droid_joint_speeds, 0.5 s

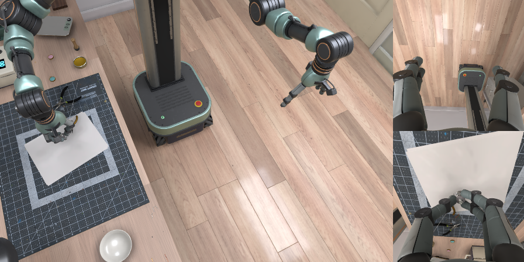R joints -1 64 89 64 -93 81, 396 -556 82, -8 1 -100, 14 -99 -2, 6, tips 0 -11 144, 12 12 146, -12 11 146. L joints 57 0 58 0 -115 90, 656 237 206, 0 0 -100, 0 -100 0, 126, tips 0 75 145, 12 -74 147, -12 -74 147. Torso joints 692. Camera 995 -355 1027, -40 22 -89, 42 91 4

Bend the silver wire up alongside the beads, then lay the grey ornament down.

[0.14, -0.18, 0.05, 0.11, -0.16, 0.35, 1.00, 0.000, 0.012, -0.008, 0.000, -0.009, -0.005, 0.000, -0.012, -0.005, -0.37, 0.01, 0.63, 0.20, 0.08, -0.19, 0.17, 0.000, -0.029, 0.001, 0.000, 0.032, 0.001, 0.000, 0.032, 0.001, 0.000]
